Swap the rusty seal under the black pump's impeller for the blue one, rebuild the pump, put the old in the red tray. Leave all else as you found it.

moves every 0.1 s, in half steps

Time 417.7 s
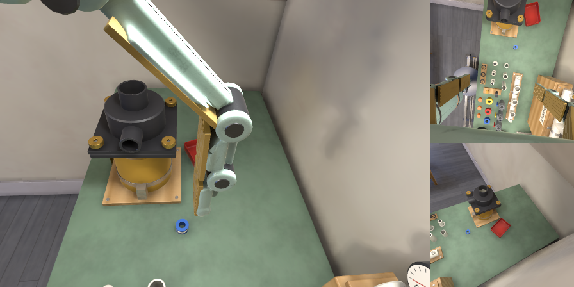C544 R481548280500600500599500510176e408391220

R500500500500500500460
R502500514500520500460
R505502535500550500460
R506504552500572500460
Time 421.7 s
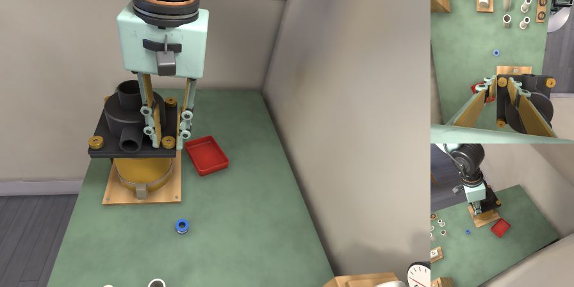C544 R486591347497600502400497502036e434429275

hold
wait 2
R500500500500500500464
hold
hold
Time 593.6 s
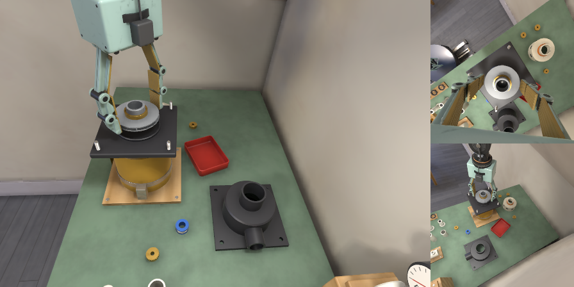C544 R466589364500600500565500576109e421429284

R500500500500584500500
R500500500500584500500
R500498500500584500500
R500500500500584500500
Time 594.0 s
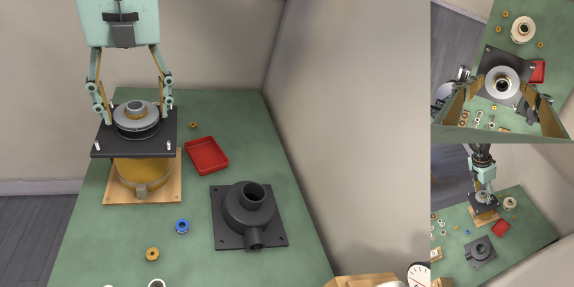C544 R466588364500600500597500525109e421429284

R500502500500584500500
R500500500500584500500
R500498500500584500500
R500500500500584500500
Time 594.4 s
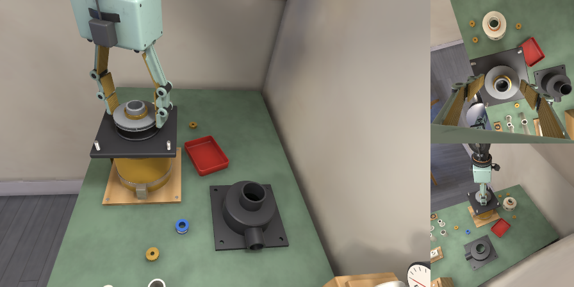C544 R466589364500600500593500464109e421429284

R500500500498584501500
R499500498498584501500
R500500500500584500500
R500500500502584499500
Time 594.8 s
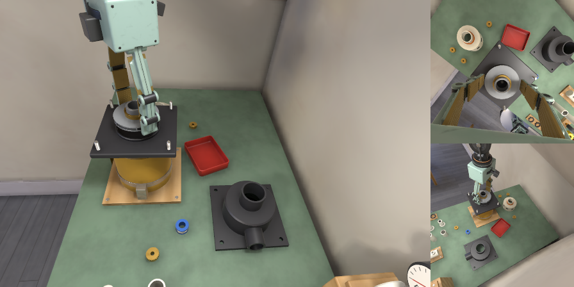C544 R466589363500600500556500417109e421429284

R500500500500584500500
R500500500500584500500
R500500500500584500500
R500500500500584500500
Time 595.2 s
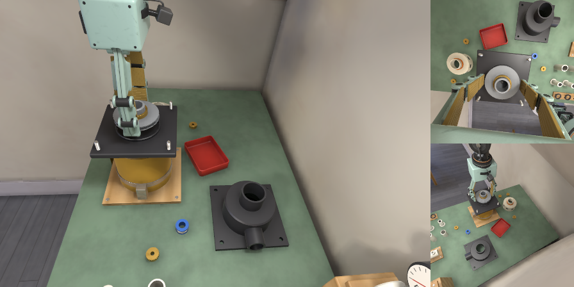C544 R466589364500600500499500400109e421429284

R500500500500584500500
R500500500500584500500
R500500500500582500500
R500500500500556500500
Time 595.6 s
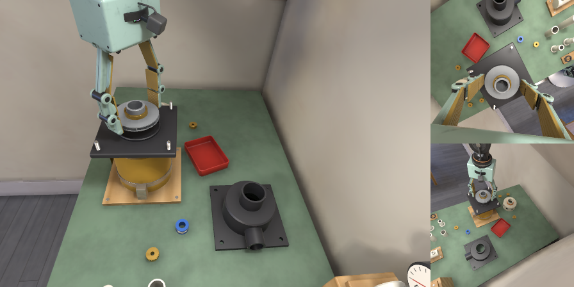C544 R466589363500600500441500419109e421429284

R500500500500524500500
R500500500
R500500500500498500460
R500500500500498500460
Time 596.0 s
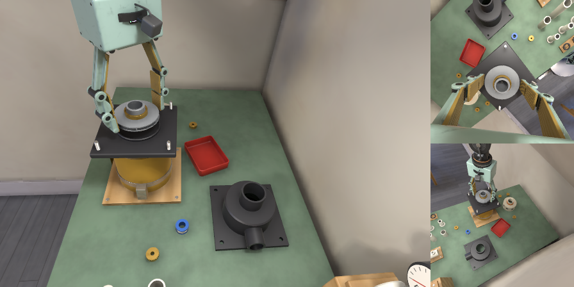C544 R466589363500600500433500426107e421429284

R500500500500500500460
R500500500500500500490
R500500500500500500490
R500500500500500500490
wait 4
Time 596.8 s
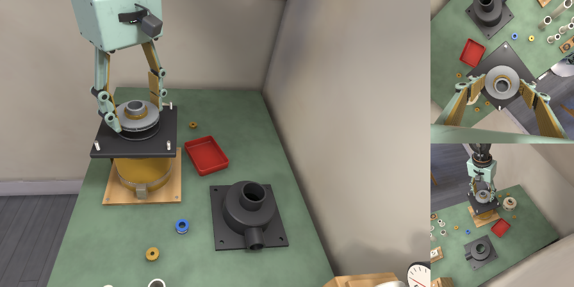C544 R466589364500600500433500426099e421429284

R500500500500466500500
R500500500500432500500
R500500500500416500500
R500500500500418500500
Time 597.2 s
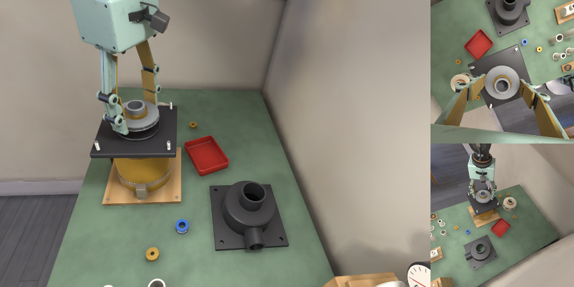C544 R466589364500600500466500406099e421429284

R500500500500418500500
R500500500500418500500
R500500500500416500500
R500500500500416500500
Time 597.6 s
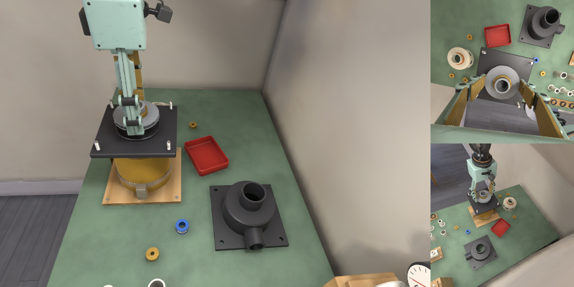C544 R466589364500600500518500402099e421429284

R500500500500416500500
R500500500500418500500
R500500500500418500500
R500500500500418500500
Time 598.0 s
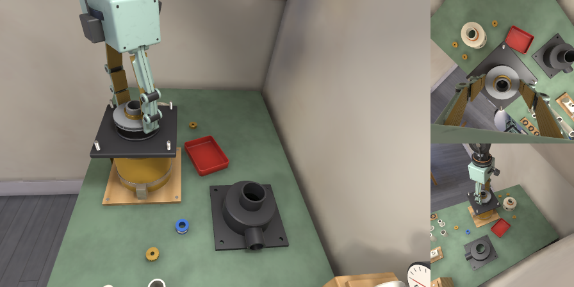C544 R466589364500600500571500429099e421429284

R500500500500416500500
R500500500500416500500
R500500500500416500500
R500500500500418500500
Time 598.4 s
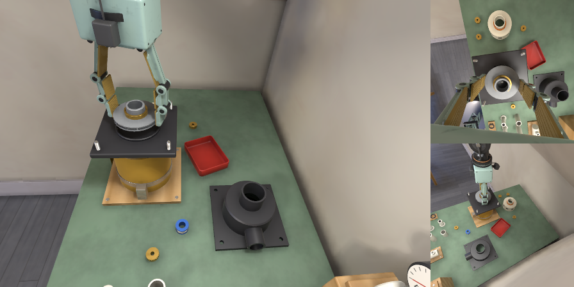C544 R466589364500600500598500482099e421429284

R500500500500418500500
R502500499500418500500
R502500499500416500500
R500500500500416500500
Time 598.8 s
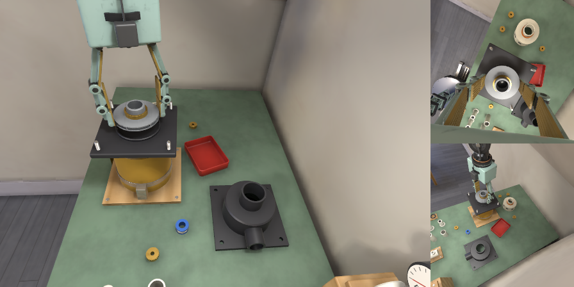C544 R466589364500600500588500548099e421429284

R500500500500416500500
R500500500500418500500
R502500499500418500500
R502500499500418500500
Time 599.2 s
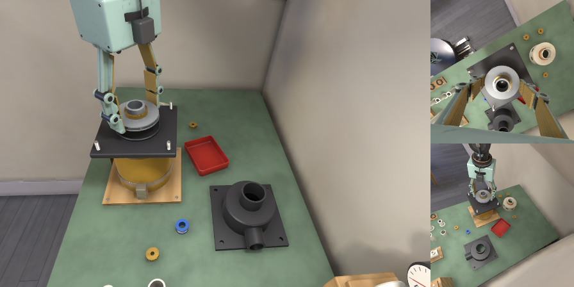C544 R466588364500600500552500586099e421429284

R502500499500416500500
R500500500500416500500
R500500500500418500500
R502500499500418500500
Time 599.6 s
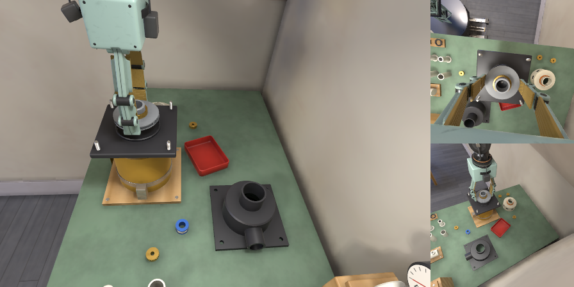C544 R466588364500600500486500599099e421429284

R502500499500416500500
R502500499500416500500
R500500500500418500500
R500500500500444500500
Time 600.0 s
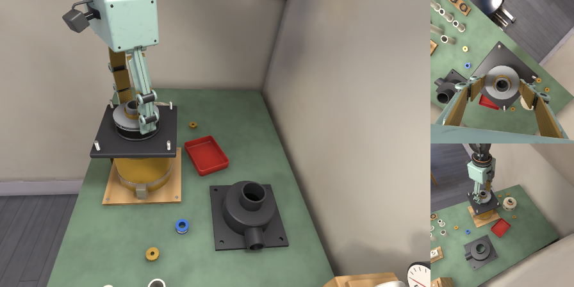C544 R466588364500600500433500574099e421429284

hold
R502500499500496500500
hold
hold
R500500500500500500510
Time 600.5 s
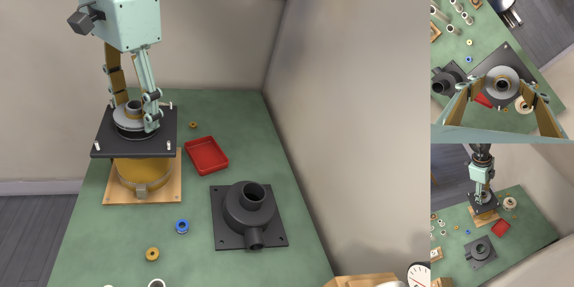C544 R466588364500600500425500566099e421429284

hold
hold
hold
R500500500500504500500
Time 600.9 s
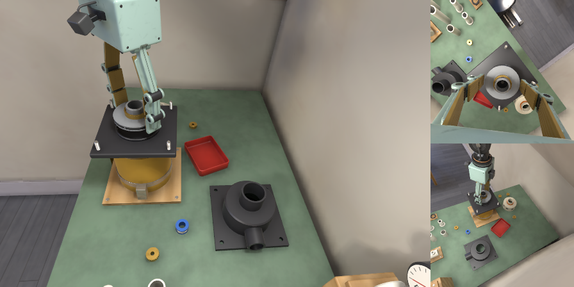C544 R466588363500600500425500566109e421429284

R500500500500528500500
R500500500500560500500
R500500500500580500500
R500500500500584500500
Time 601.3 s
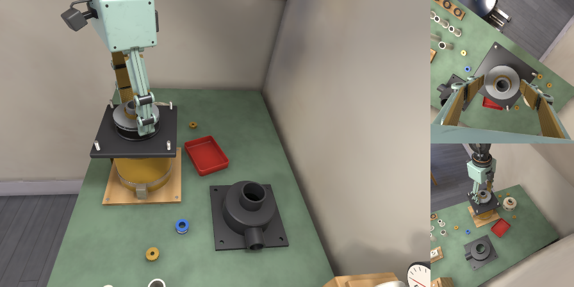C544 R466588363500600500453500588109e421429284

R500500500500584500500
R500500500500586500500
R500500500500584500500
R500500500500584500500
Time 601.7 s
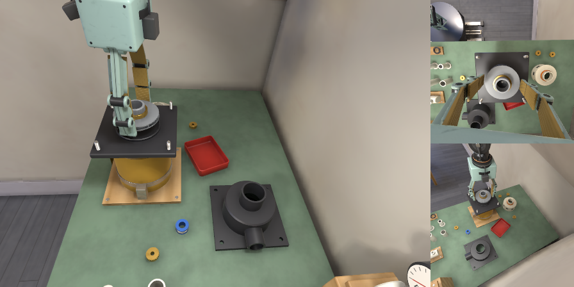C544 R466588364500600500513500599109e421429284

R500500500500584500500
R500500500500584500500
R500500500500584500500
R500500500500584500500
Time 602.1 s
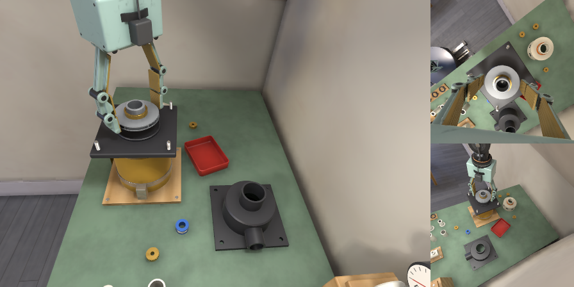C544 R466588364500600500562500579109e421429284

R500500500500584500500
R500500500500584500500
R500500500498584501500
R500500500498584501500
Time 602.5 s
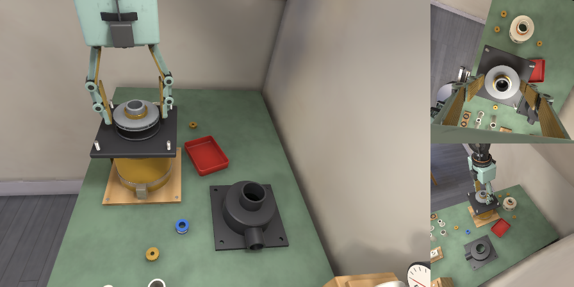C544 R466588363500600500598500522109e421429284

R500500500500584500500
R500500500500584500500
R500500500500584500500
R501500502500584500500
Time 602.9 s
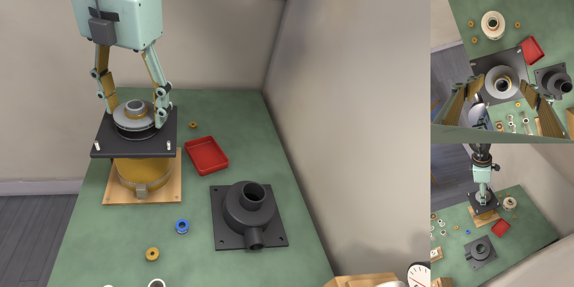C544 R466589363500600500592500462109e421429284

R500500500500584500500
R500500500500584500500
R500500500500584500500
R500500500500584500500
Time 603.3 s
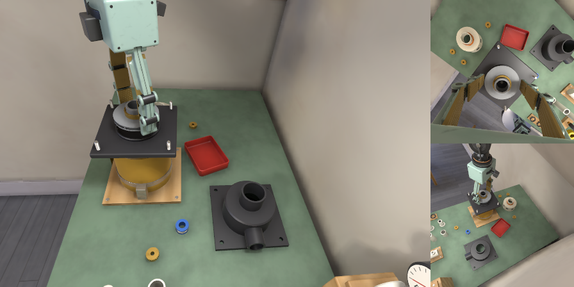C544 R466589364500600500554500416109e421429284

R500500500500584500500
R500500500500584500500
R500500500500584500500
R500500500500584500500
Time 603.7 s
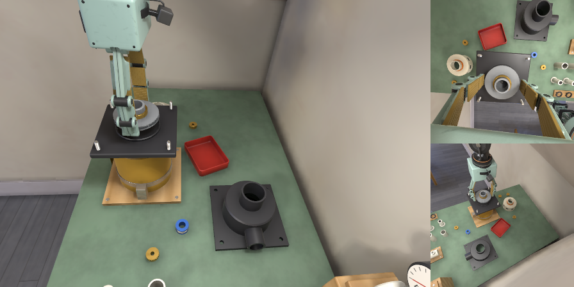C544 R466588364500600500503500400109e421429284

R500500500500584500500
R500500500500584500500
R500498500500578500500
R500500500500550500500
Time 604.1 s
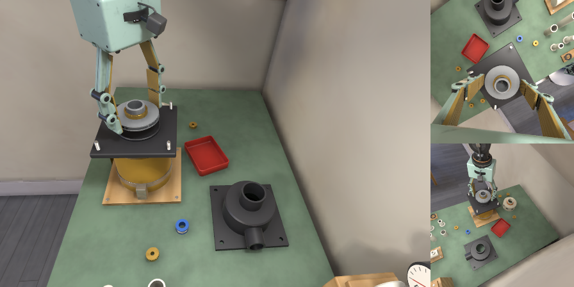C544 R466588364500600500440500420109e421429284

hold
hold
R500500500500498500460
R500500500500500500460
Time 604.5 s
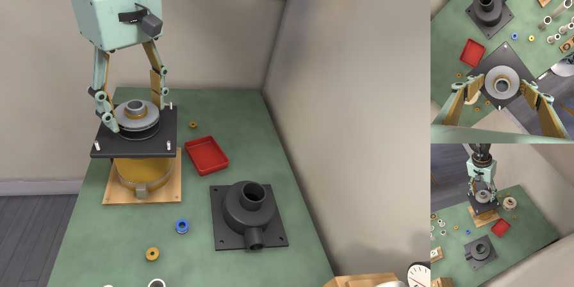C544 R466588363500600500433500425109e421429284

R500500500500500500460
R500500500500500500460
R500500500500500500490
R500500500500500500490
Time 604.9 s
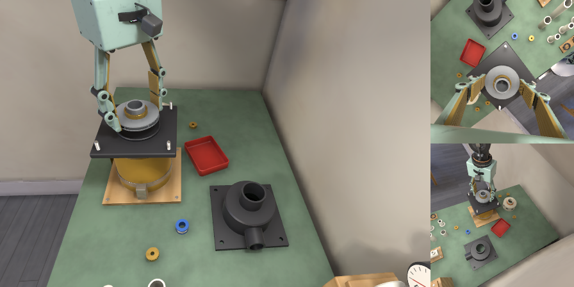C544 R466588364500600500433500426099e421429284

R500500500500500500490
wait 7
R500500500500466500500
R500500500500432500500
R500500500500416500500
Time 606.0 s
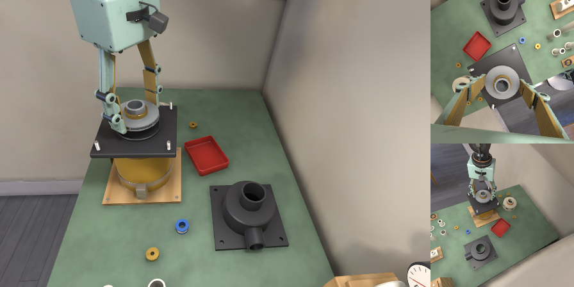C544 R466588364500600500459500409099e421429284

R500500500500416500500
R500500500500416500500
R500500500500418500500
R500500500500418500500
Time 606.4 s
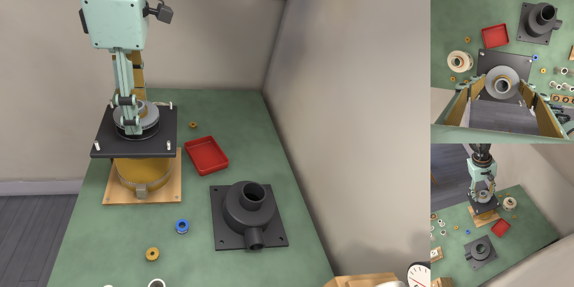C544 R466588364500600500518500402099e421429284

R500500500500416500500
R500500500500416500500
R500500500500416500500
R500500500500416500500
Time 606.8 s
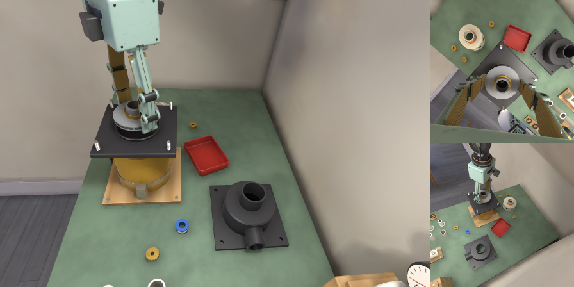C544 R466588364500600500571500430099e421429284

R500500500500416500500
R499500498500418500500
R499500498500418500500
R499500498500416500500
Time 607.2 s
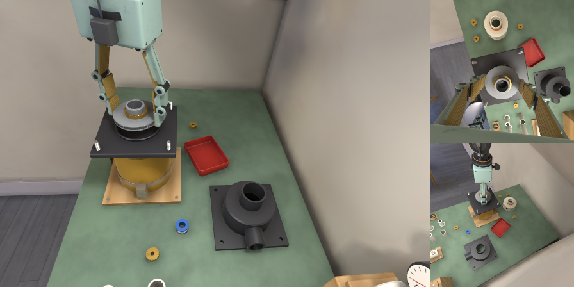C544 R466588364500600500598500482099e421429284

R500500500500416500500
R500500500500418500500
R500500500500418500500
R502500499500416500500
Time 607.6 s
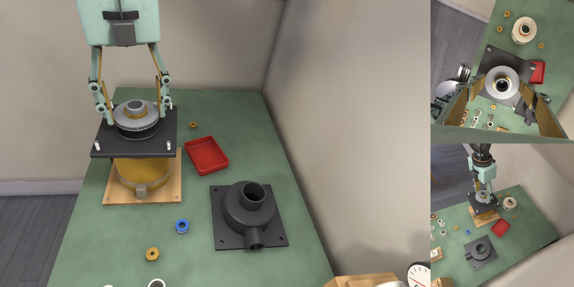C544 R466588364500600500591500542099e421429284

R502500499500416500500
R502500499500416500500
R500500500500418500500
R502498499500416500500
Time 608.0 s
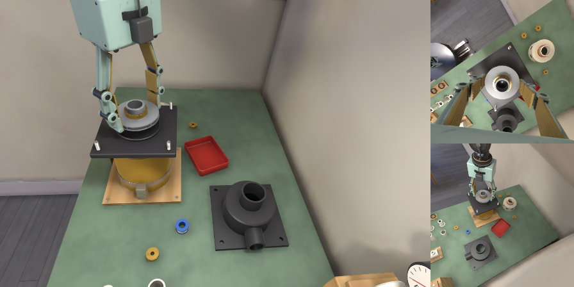C544 R466588364500600500551500586099e421429284

R502498499500416500500
R502498499500418500500
R502496499500418500500
R502496499500416500500
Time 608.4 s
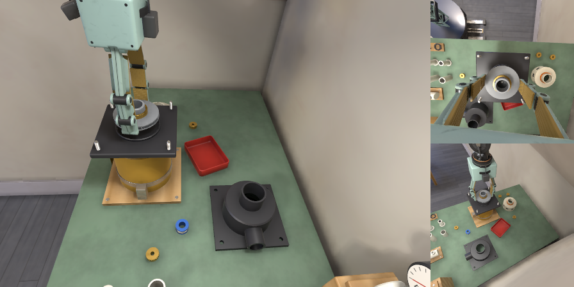C544 R466588364500600500493500600099e421429284

R502494499500416500500
R500494500500428500500
R500496500500458500500
R500498500500486500500
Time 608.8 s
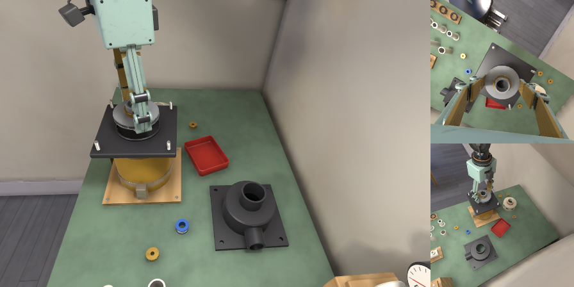C544 R466587363500600500453500588099e420429284

R500500500500498500500
hold
hold
R500484500500502500500
R499466498500506500500
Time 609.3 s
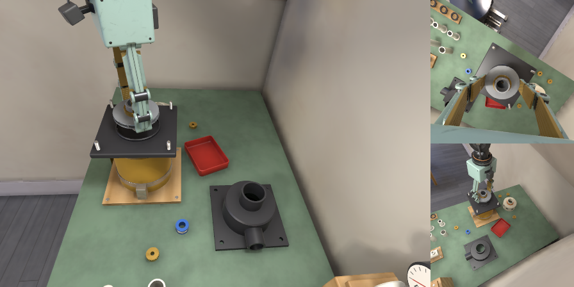C544 R466586364500600500453500588099e420428283

R497444488500518500500
R494438472500530500500
R486448440500538500500
R478470411498544501500
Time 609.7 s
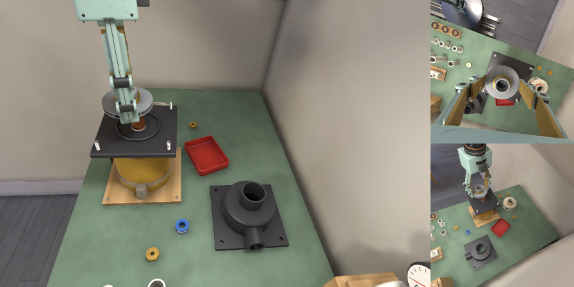C544 R464575355501600501474499597099e417420275

R473498392498552501500
R471518382497556503500
R471534382497556503500
R474544389496554502500
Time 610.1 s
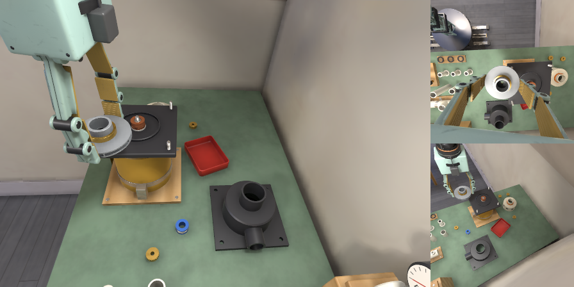C544 R458579332500600503514497599099e413410262

R478564407495552502500
R482586427495552502500
R487610447495554502500
R489620461496556500500
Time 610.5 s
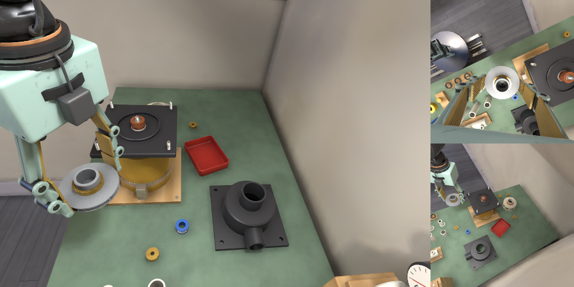C544 R454598317499600500551500586099e418412263

R494626472497558499500
R495628480500558500500
R497624488500556500500
R499618494502554499500
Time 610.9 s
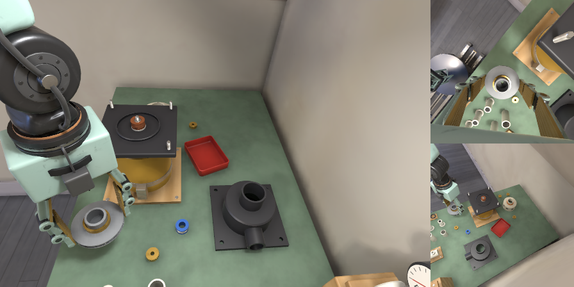C544 R454625314499600499581501558099e429428277

R498598496501542497500
R498578496501528497500
R499554498502514499500
R500536500
